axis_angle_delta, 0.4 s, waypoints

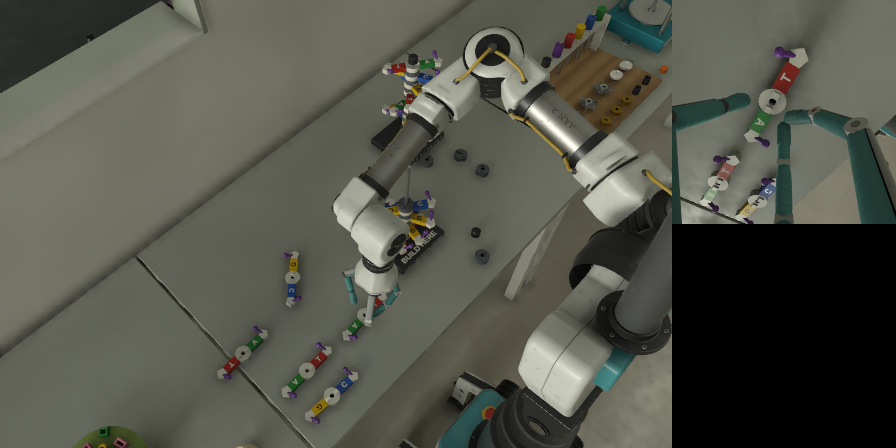R 386 89 806, -1 10 -99, -100 -5 0, 27, tips 0 -47 199, 6 3 200, -6 3 199. Base. Camera 35 449 1936, 42 -35 -84, -70 -71 -6

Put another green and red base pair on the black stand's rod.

position: -0.1 -0.2 -3.2; rotation: -0.67 0.38 0.63 0.1; gripper: 2.7; thumb: 0.0 0.0 0.0; index: 0.0 0.0 0.0; middle: 0.0 0.0 0.1
base: 0.0 0.0 0.0
